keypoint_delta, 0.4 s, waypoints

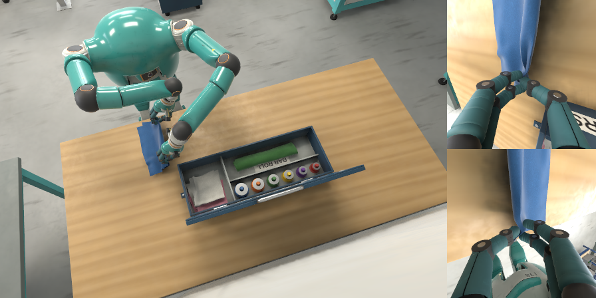R -316 1120 618, -45 89 -13, -85 -46 -26, 0, tips 0 -11 145, 12 10 148, -12 2 146. L -266 1123 428, -43 89 -13, 86 45 25, 0, tips 0 6 145, 12 -7 147, -12 2 144. Base. Camera 1180, -2 92 39, 100 2 0

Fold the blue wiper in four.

R533524511484492493493494496t500513494i500487494m500493496 L534525510487494496488491497t500487493i500512495m500505498
